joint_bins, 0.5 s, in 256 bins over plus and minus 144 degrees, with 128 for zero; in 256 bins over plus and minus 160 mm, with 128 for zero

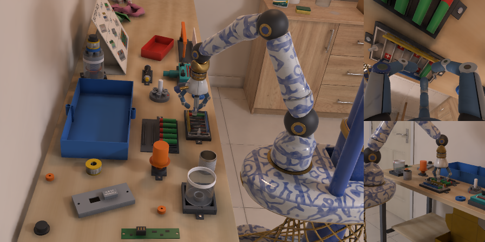R joints 24 23 -17 112 9 46 43, 391 -263 55, 1 -1 -100, 1 -100 1, 31, tips 0 -24 133, 21 12 132, -21 12 133. Torso joints 445. Base. Camera 574 1213 994, -8 -83 -56, -100 3 9

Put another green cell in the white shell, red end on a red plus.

115 128 131 126 127 129 144 57 128 128 128 128 128 128 128 128 128 128 128 128 128
